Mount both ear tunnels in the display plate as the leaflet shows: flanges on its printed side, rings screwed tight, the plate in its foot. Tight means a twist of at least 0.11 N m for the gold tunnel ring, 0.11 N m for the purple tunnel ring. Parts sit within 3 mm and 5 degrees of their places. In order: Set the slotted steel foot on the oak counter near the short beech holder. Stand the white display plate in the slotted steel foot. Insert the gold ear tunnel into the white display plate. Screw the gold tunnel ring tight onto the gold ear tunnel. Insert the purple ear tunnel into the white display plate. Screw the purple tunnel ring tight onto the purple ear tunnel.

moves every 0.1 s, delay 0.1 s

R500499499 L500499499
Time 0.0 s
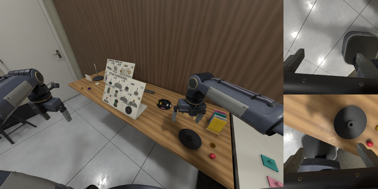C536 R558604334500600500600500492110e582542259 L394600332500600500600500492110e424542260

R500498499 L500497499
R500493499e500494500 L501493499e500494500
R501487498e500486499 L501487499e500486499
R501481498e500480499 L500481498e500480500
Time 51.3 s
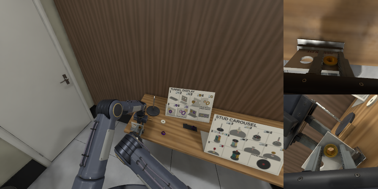C536 R497679377533500594567570476036e488605298 L498681381499600497594500466029e466578327

R501499499497500492500
hold
R500499499501500500464
hold
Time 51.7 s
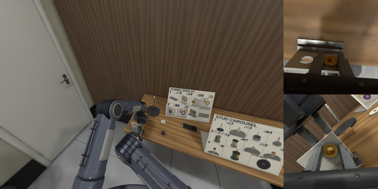C536 R497679377533500594576559473036e488605298 L498681381499600496594500466029e466578327

hold
R501499499
hold
hold
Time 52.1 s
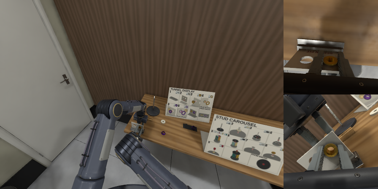C536 R497679377533499594576559474029e488605298 L498681381499600496594500466029e466578327

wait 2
R501499499505500516500e506498507
R501499499512500533500
R501499499516500544500
R501499499517500549500
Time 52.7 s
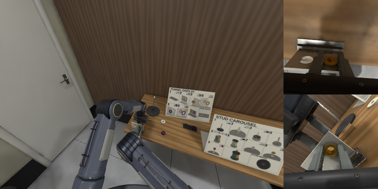C536 R497679377533499594559578479028e490605300 L498681381499600496594500466029e466578327

R501499499518500551500e511499512
R501499499519500551500
R501499499519500551500
R501499499519500552500e511502512
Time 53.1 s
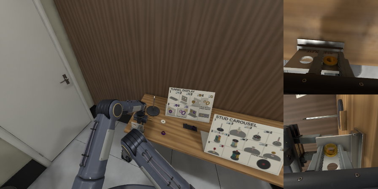C536 R497679377534500594489599504028e494604304 L498681381499600496594500466029e466577327

R501499499519500552500
R501499499519500551500e513503513
R501499499519500552500
R501499499519500553500
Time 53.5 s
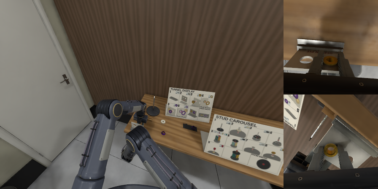C536 R497679377534500594424559527028e499604309 L499681381499600496594500466029e466578327

R501499499519500553500e515504513
R501500499519500551500
R501500499519500552500e518505514
R501500499519500552500
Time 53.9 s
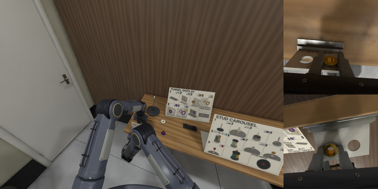C536 R497679377534500594408481533028e504606315 L499681381499600497594500466029e466577327

R501499499518500551500
R501499499519500552500e519508513
R501499499519500552500e512505508
R501499499519500553500e506503504
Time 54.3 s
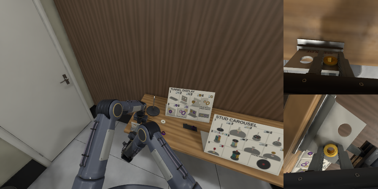C536 R497679377534500594450415518028e512608320 L499681381499600497594500466029e466577327

R501499499519500553500e501502501
R501499499519500551500e498500499
R501499499519500551500e500500500
R501499499519500551500e502501501
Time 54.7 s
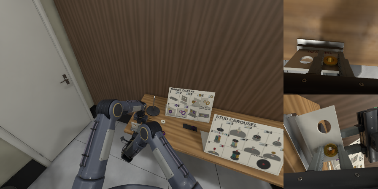C536 R497679377533500594526404491028e513609321 L499681381499600496594500466029e466578327

R501500499519500553500e500500500
R501499499519500551500e501502501
R501499499517500547500e500500500
R501500499514499539515
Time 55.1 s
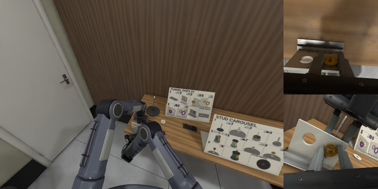C536 R497679377534500594583454470028e513609321 L499681381499600497594500466029e466578327

R501499499509499523508
R501499499503500508500
hold
R500499500499500498500
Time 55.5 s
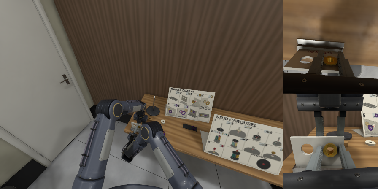C536 R497679377534500594594492467036e514610321 L498681381499600497594500466029e466577327

R500499499494500484500
R500499499489500468500
R500499499485499457500
R500500499482500452500
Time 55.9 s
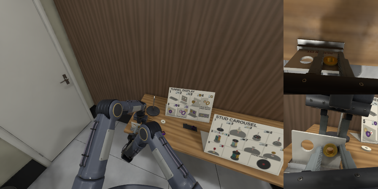C536 R497679377534500594589467468036e511608320 L498681381499600497594500466029e466577327

R501499499481500448500
R500499499481500448500e486495489
R500499499482500449500
R501499499481500449500
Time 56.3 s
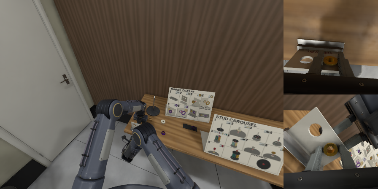C536 R497679377533500594540409486036e504605314 L498681381499600496594500466029e466578327

R501499499481500449500
R500499499482500448500e488501490
R500500499482500448500
R501500499481501448500
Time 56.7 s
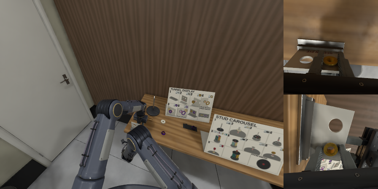C536 R497679377533500594465407512036e498604309 L498681381499600497594500466029e466578327

R501498499481500448500
R500499499482500449500
R501499499481500448500e492502492
R501499499481500448500
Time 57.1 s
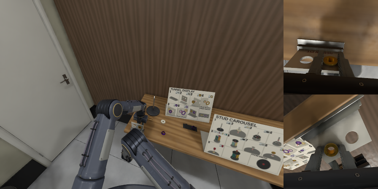C536 R497679377534500594412464531036e493604304 L498681381499600496594500466029e466577327

R501499499481500448500
R500500499482500449500
R500499499482500449500
R501499499481500448500e498501498
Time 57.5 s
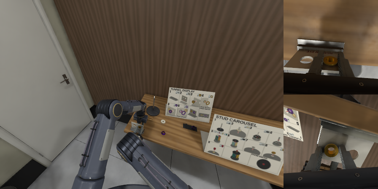C536 R497679377534500594416545530036e489605299 L498681381499600496594500466029e466577327

R501499499481500448500
R501499499481500449500e501501502
R500499499481500449500e502500503
R501499499481500448500e501501502
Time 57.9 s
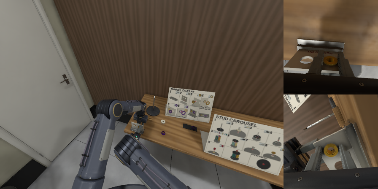C536 R497679377534500594474596510036e488605298 L498681381499600496594500466029e466578327

R500499499482500449500e501500501
R500499499482500449500e500501500
R501499499483500454500e501500501
R501499499485500460500
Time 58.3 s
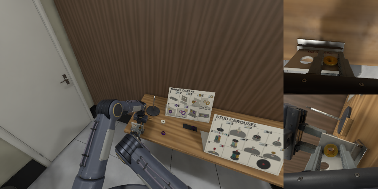C536 R497679377534499594548586483036e488605298 L498681381499600496594500466029e466578327

R501499499492500477500
hold
hold
R501500499500500500464
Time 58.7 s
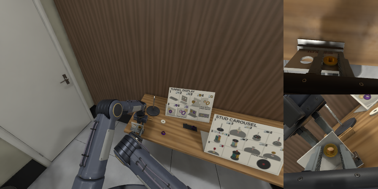C536 R497679377533499594576559473036e488605297 L498681381499600496594500466029e466577327

hold
hold
hold
hold
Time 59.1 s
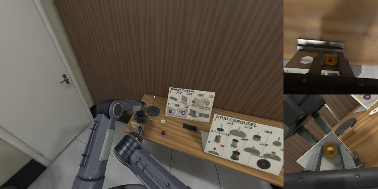C536 R497679377533499594576559473036e488605297 L498681381499600496594500466029e466577327

hold
hold
hold
R501499499506500516500
R501499499512500534500
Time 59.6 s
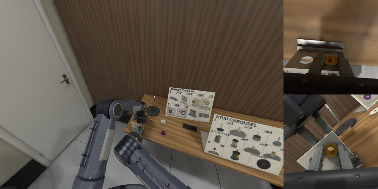C536 R497679377533499594575561474029e488605297 L499681381499600496594500466029e466577327

R501499499516500545500e509498511
R501499499517500549500
R501499499518500551500
R501499499519500551500e510499511
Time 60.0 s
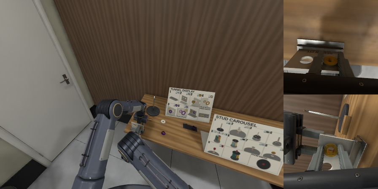C536 R497679377534500594518598494029e490604301 L499681381499600496594500466029e466578327

R501499499519500551500
R501499499519500552500
R501499499519500552500e512500512
R501499499519500552500
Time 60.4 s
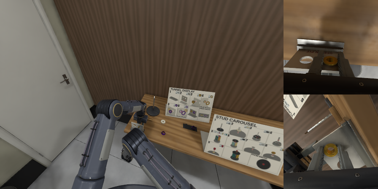C536 R497679377534500594444581520029e494604305 L499681381499600496594500466029e466578327

R501499499519500551500
R500499499519500551500e514502513
R500499499519500552500
R501499499519500553500
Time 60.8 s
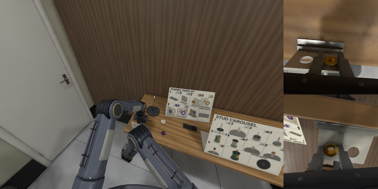C536 R497679377534500594407511534029e499605310 L499681381499600497594500467029e466577327

R501499499519499551500e516503513
R501499499519500552500
R501499499519500552500
R501499499519500551500e516507512
